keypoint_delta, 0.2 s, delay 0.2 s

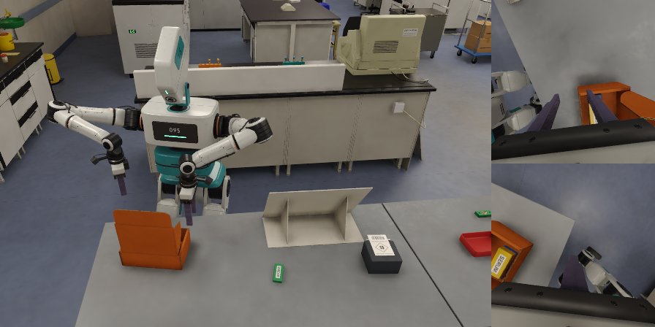R -539 1022 1311, 0 100 0, -37 0 93, 0. L -218 1032 1162, -1 100 -1, -7 -1 -100, 68. Base. Camera 1164, 0 55 83, 100 -1 0

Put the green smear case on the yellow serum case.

R500501500499499500499499500 L598505457528501508474499494 B500500500
